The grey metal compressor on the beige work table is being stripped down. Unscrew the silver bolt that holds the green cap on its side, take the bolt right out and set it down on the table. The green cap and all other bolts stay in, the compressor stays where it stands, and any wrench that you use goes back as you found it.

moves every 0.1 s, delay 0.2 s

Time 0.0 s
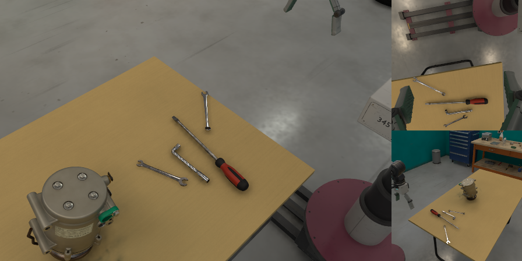C550 R575623449500600500567500426126e671500398

hold
R500502500
R500507500e500507500
R500514500e500515500
R500522500e500522500
R500528500e498524501
R500530500e496524502
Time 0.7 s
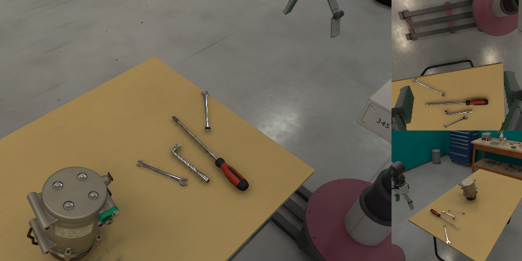C550 R576627449500600500567500426126e671504398

R500528500e498524501
R500525500e500524500
R500522500e501524499
R500522500e501524499
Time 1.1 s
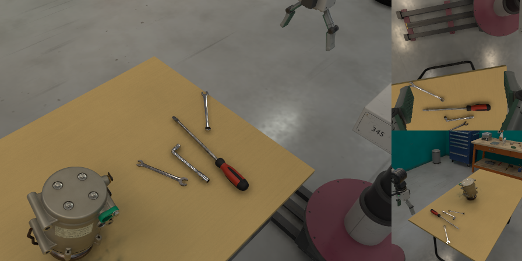C550 R575637449500600500567500426126e670513399

R500523500e501524499
R500525500e500524500
R500524500e501524500
R500524500e501524500
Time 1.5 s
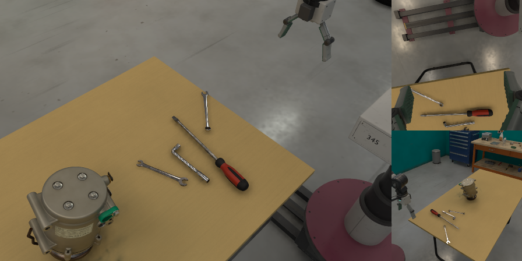C550 R575645449500600500567500426126e670521398

R500523500e501524500
R500522500e501524499
R500518500e505524498
R500511500e505518498
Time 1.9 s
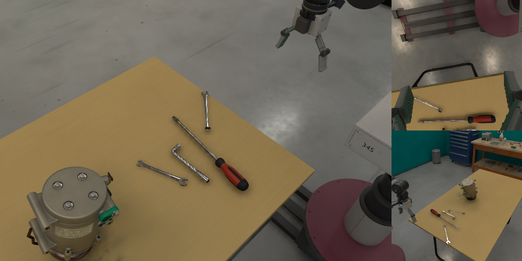C550 R575654449500600500567500426126e670530398

hold
hold
hold
R490505502500496500460
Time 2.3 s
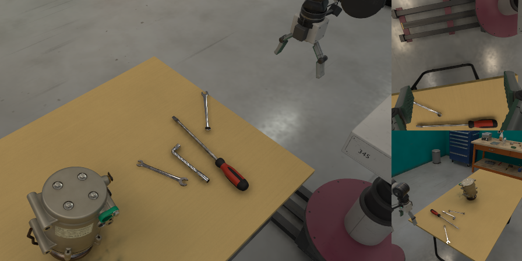C550 R575658449500600500567500426126e671535398

R479509504500492500460
R463515507500487500460
R453520510500483501500
R445524511500480501500
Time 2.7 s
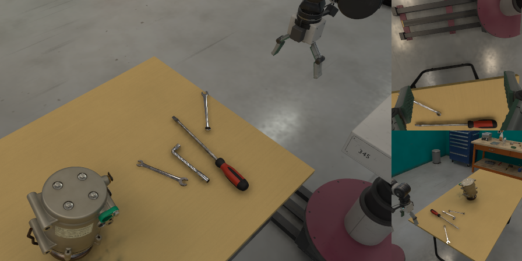C550 R569660450500600500573500432126e664535402

R441527512500478501500
R439528512500478500460
R438528512500478500460
R438529512500478500460
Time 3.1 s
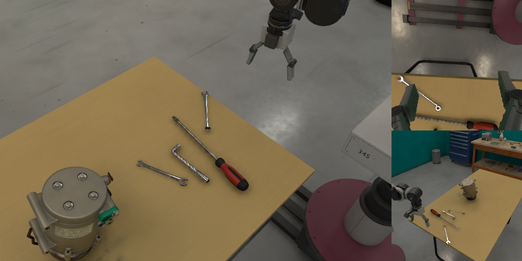C550 R551668454500600500587500451103e641539412

R439529512500477501460
R441529512500478501460
R444529511500479501464
R452528508500483501500
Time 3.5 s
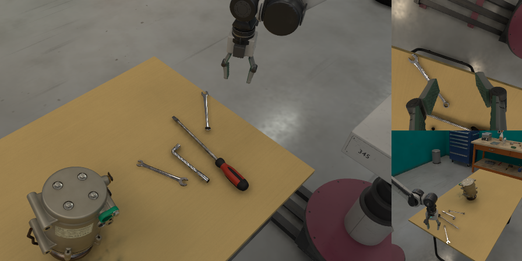C550 R526680459500600500598500481038e619549420

R462527507500486501500
R474522505501490500500
R483518503501494500500
R491511501500497500500
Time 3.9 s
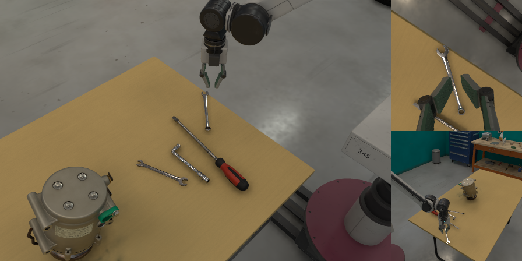C550 R512689461500600499600500498016e605559424

R497505501500499501500
hold
hold
hold
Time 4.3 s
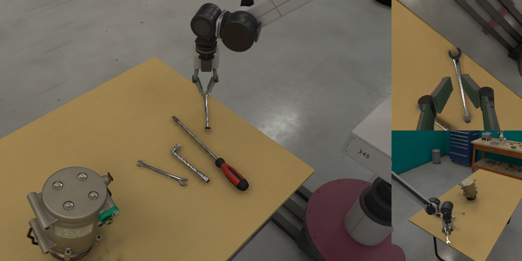C550 R509693462500600500600500502016e603561425

R500504498
R501509495
R502515492
R502519491500499500500
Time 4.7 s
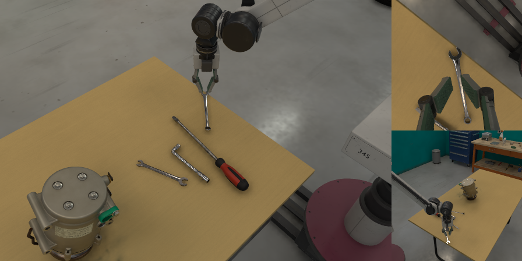C550 R509693461500600500600500502016e602561425

R502520492
R501520494
R501517497
R500515499
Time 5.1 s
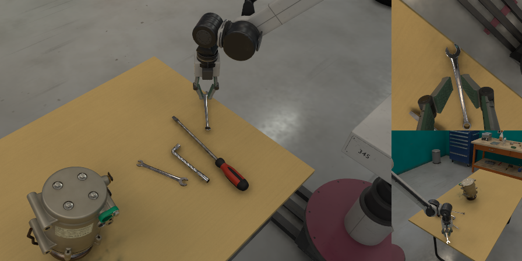C550 R509700459500600500600500503016e599564425

R500512500
R500508500
R500505500
R500503500500500500492
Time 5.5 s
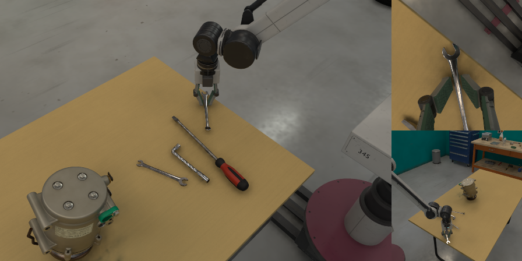C550 R509705458500600500600500503016e597566425

R500503500500500500492
R500503500500500500492
R499503500500500500494
R499503500500500500494
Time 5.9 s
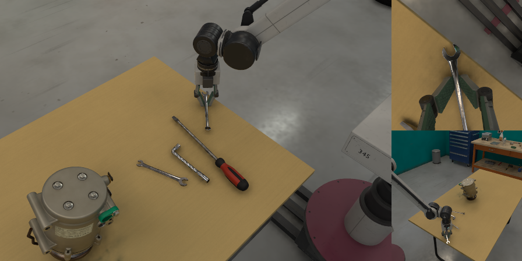C550 R510706458500600500600500503011e597566426

R499503500500500500494
hold
hold
R498492495501501501500
R496481489503503502500
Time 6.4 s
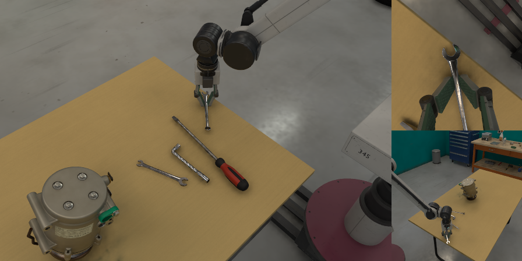C550 R510706458500600500600500503010e597566426

R493468476506507503500
R490460464509510505500
R489460452512512508500
R490463444513513510500
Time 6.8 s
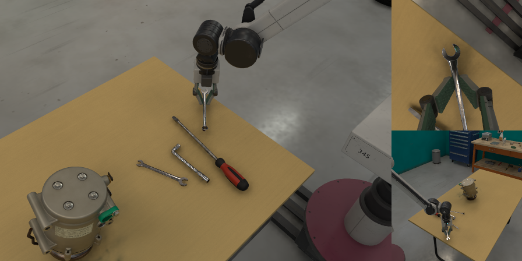C550 R507696451497600507600503496010e602560419

R492469439513513511500
R492473437513512512500
R494477435512511514500
R495481434512510515500
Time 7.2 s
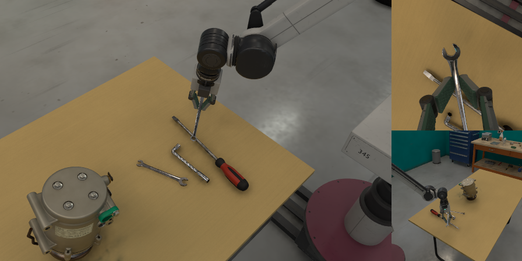C550 R504684430487596525597518482010e610552404

R496484433511510516500
R495486433511509517500
R494488433510508519500
R494489433509508520500
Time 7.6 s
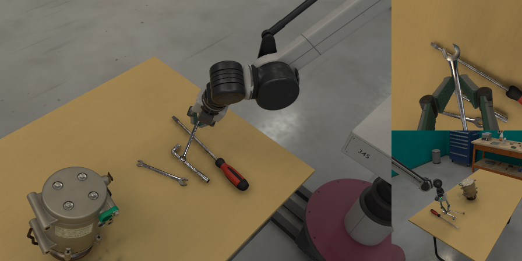C550 R502677402471585543586543474010e615549392

R492490434508507521500
R491490435508507522500
R489490435507507523500
R487490435506507524500
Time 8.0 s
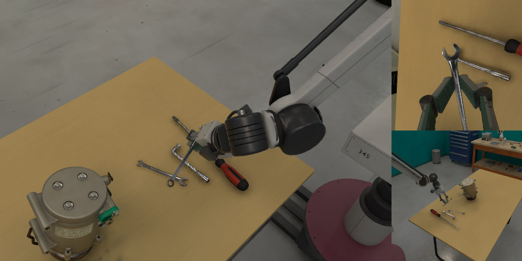C550 R499673378454570555569567472010e614551379

R485489437505506525500
R483489438504506525500
R480488439504506526500
R478488440503507527500
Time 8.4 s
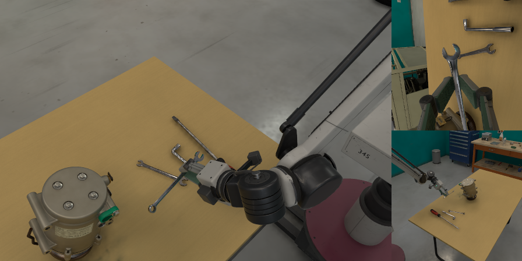C550 R494670358442552562547584472010e610558364

R475487442503507528500
R473486445502507528500
R470484448502507529500
R468483452502508529500
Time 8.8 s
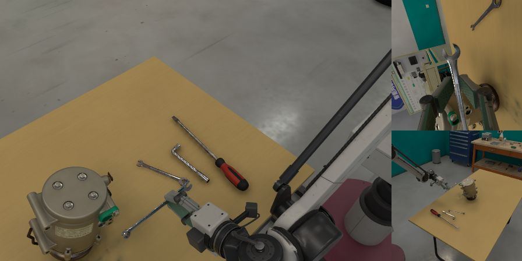C550 R484664334434526571508596473010e603571350

R466482458502508529500
R465481465501508529500
R466481477501506526500
R468483489502505521500
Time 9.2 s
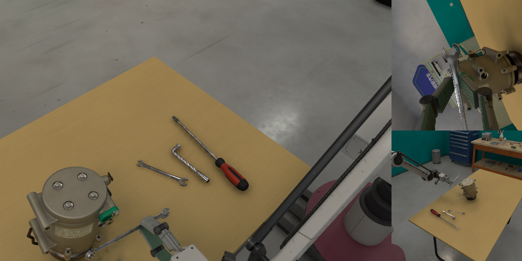C550 R471657319437501578471592475010e594590338

R473486500502504515500
R480490505501502510500
R489494505
R495498504500500502500
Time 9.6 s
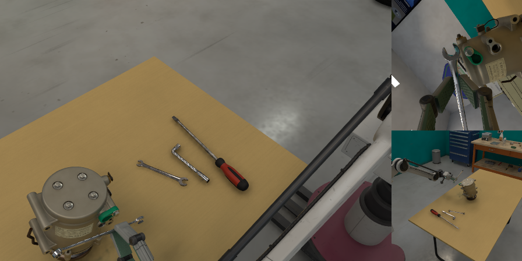C550 R463653318442489581454586478010e588603336

R499500501
hold
hold
R495501500
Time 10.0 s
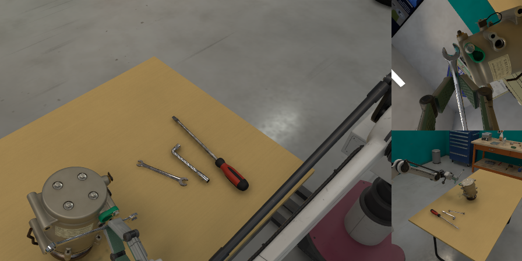C550 R462652319442488581453586478010e587604336

R490503499
R484506499500500501500
R481507498
R480507499499499501500
R482506500
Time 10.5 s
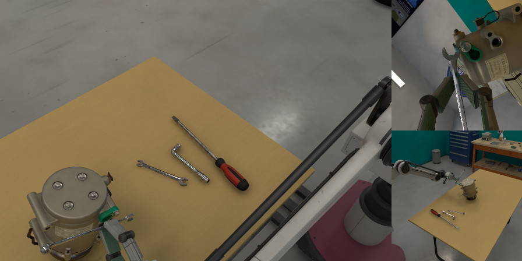C550 R457654319442488581452585478010e585609336

R485503502
R489502505
R492500506
R495499506
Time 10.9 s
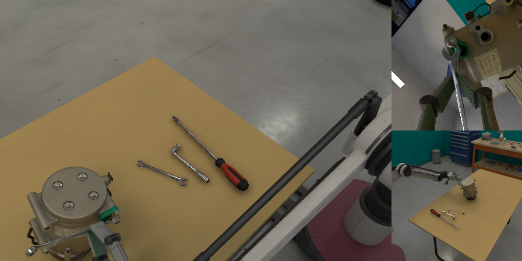C550 R451656319442489581452585477010e582615337

hold
hold
R500500500
hold
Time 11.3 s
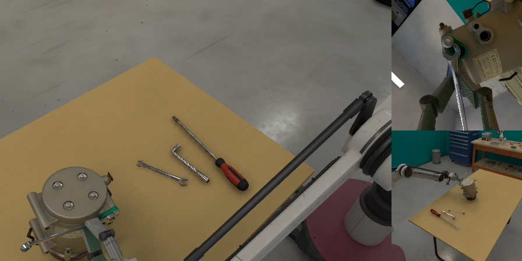C550 R450656321442489580452585477010e582615337

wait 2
R500501500
R500501501
R502501502
R503501502
R504501503
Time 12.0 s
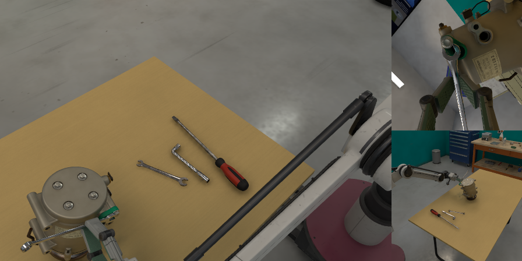C550 R450656321442489580452585477010e582615337

R504502503
R503502503
R503501502
R502501502500501500500
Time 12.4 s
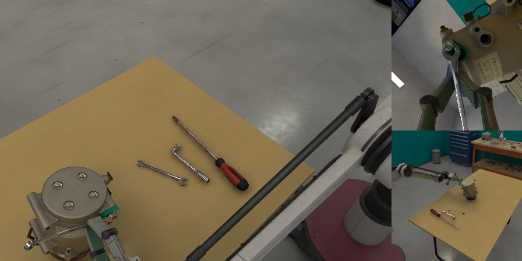C550 R451656322442489580452585477010e582613338

hold
hold
hold
hold
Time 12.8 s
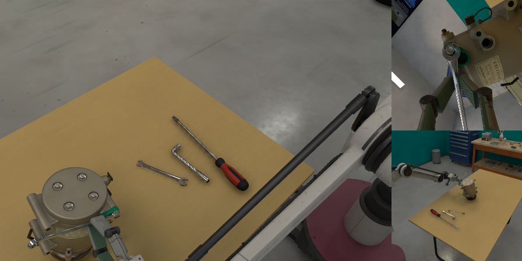C550 R452657323442489581452585478010e582613338

R500501499502500497500
R499502499504500495500
R498504499506501492500
R497505499507502490500
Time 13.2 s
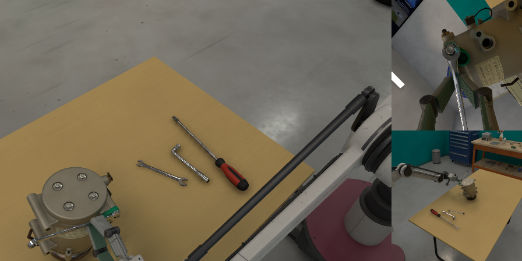C550 R452657323442489581455587480010e582613338

R497506499508502489500
R497507499510502487500
R497509501511502485500
R496510502511503483500
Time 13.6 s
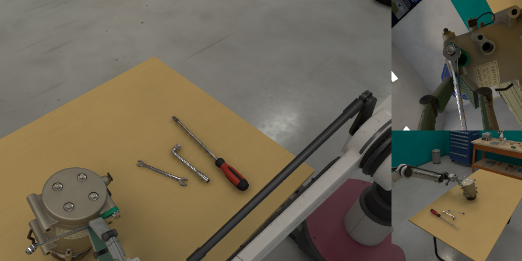C550 R451658322442487581464592489011e581616337

R495512503511503482494
R494515503511503482493
R494517505512503481492
R494519506512503480492
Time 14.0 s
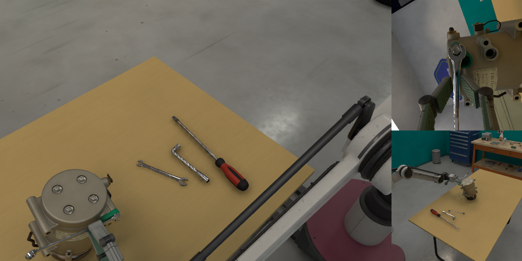C550 R451659321442486580479598503016e581619336

R494519508512504479492
R495519507512504479492
R496517506512504479500
R498513505513504480494
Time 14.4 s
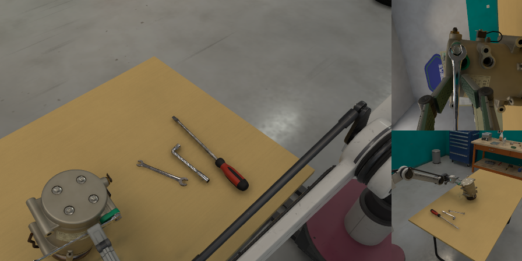C550 R451664322442486580498599516013e580622337

R500510504512503482494
R501508504510502485494
R501504502506501492495
R500501500501501498500
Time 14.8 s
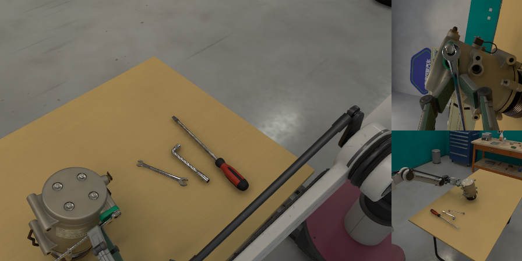C550 R450669324443487581523592532010e579623337

R499499500499500501500
hold
hold
R500500500
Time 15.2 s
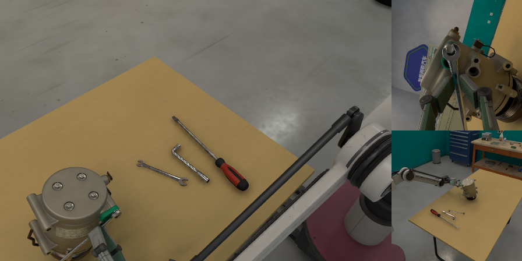C550 R450669324443487581525591532010e579623337

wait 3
R499501499
R497502498
R495504497
R493506496
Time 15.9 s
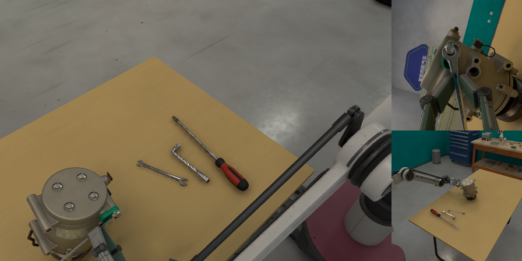C550 R450669323443487581525591532010e579624337

R495507493
R499507490
R510506488499500497500
R521504489496500493500
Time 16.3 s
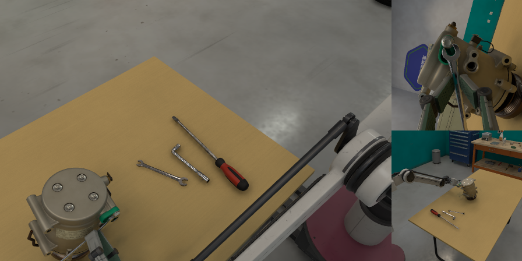C550 R448672321443487581525591532010e579629336

R532501499493500487500
R539498511490500482500
R542497528489501478500
R541496541488501475500
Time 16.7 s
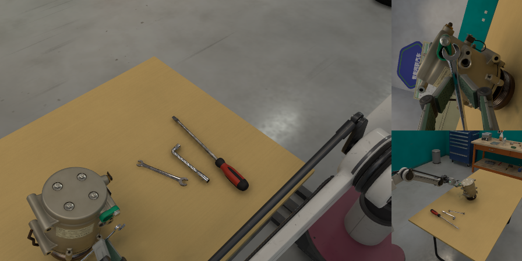C550 R458672320441500581537589527010e583614335

R537496551488501475500
R533496558488502475500
R529497561488502476500
R527498563488502477500
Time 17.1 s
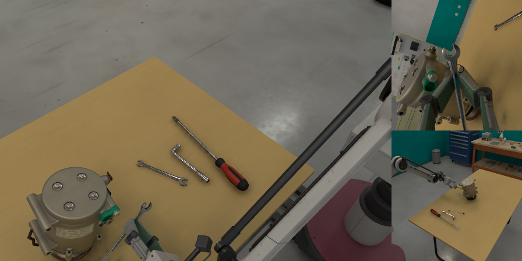C550 R470671334445526579560579516010e591587346

R525499565488501479500
R523500566488501480500
R521501566487501480500
R521502566486501481500
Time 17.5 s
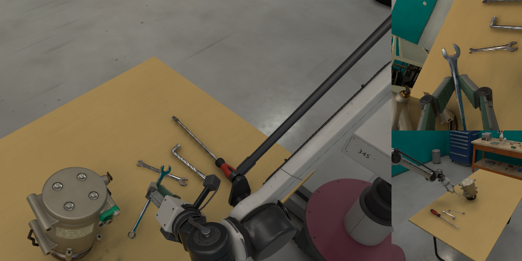C550 R480671357457551574580560505010e598569361

R520503567486501482500
R520504567486500483500
R518505567485499484500
R518507567484499485500
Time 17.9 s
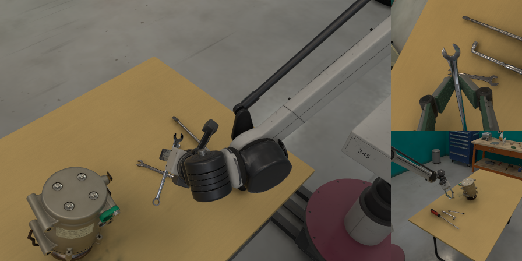C550 R489672385474574562593537494010e603559377

R518509567484499486500
R517511567484499488500
R517513567483498489500
R516516567483497490500
